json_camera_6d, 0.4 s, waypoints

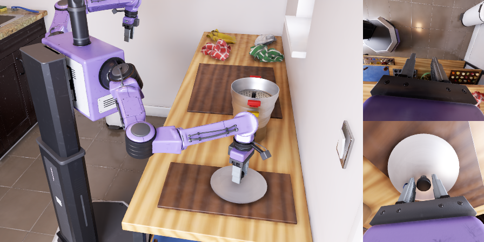R 203 188 1258, -1 86 52, -56 42 -71, 43. L -287 -452 1968, -17 81 56, 29 -50 81, 40. Base. Camera 871, 0 -85 -52
{"right": {"position": [0.203, 0.188, 1.258], "rotation": [0.830, 0.291, -0.476, -0.558, 0.425, -0.713], "gripper": 0.043}, "left": {"position": [-0.287, -0.452, 1.968], "rotation": [-0.943, -0.298, 0.150, 0.289, -0.503, 0.815], "gripper": 0.040}, "base": [0.000, 0.000, 0.000]}

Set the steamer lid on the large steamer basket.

{"right": {"position": [0.203, 0.189, 1.258], "rotation": [0.832, 0.290, -0.473, -0.555, 0.426, -0.714], "gripper": 0.000}, "left": {"position": [-0.287, -0.452, 1.968], "rotation": [-0.943, -0.298, 0.151, 0.289, -0.503, 0.815], "gripper": 0.040}, "base": [0.000, 0.000, 0.000]}
